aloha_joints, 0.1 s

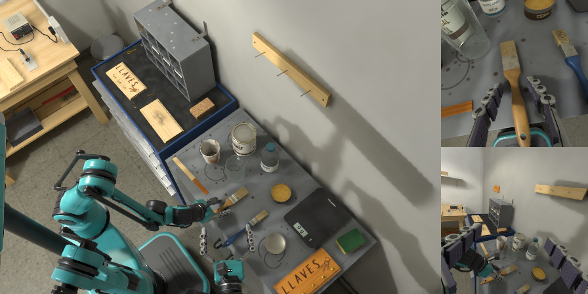R joints 54 3 121 86 110 91, 407 -288 420, 55 83 -7, 83 -56 -5, 116. L joints -42 38 163 151 -62 50, 497 -101 27, 64 0 -77, 0 -100 0, 50. Torso joints 170. Camera 272 -596 1509, 23 43 -87, 79 -61 -9
[-0.741, 0.655, 2.848, 2.632, -1.077, 0.870, 0.43, 0.941, 0.050, 2.120, 1.496, 1.924, 1.591, 1.00, 0.170]

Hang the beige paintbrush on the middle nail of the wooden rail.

[-0.741, 0.656, 2.848, 2.632, -1.078, 0.869, 0.08, 0.941, 0.050, 2.120, 1.496, 1.924, 1.591, 1.00, 0.170]
